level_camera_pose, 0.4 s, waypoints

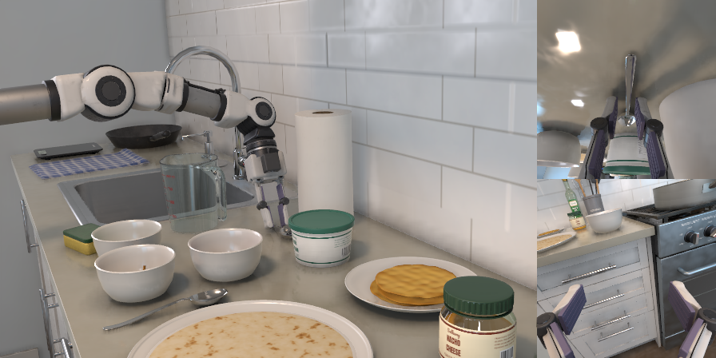R -359 389 261, 98 9 20, 18 16 -97, 96. L -5 375 1205, 15 90 -41, 94 0 35, 22. Camera 1313, -1 23 97, 100 5 0
R410597315598509520518516403096 L499594551515590459594500535022

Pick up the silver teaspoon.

L499595551516590459593500536022
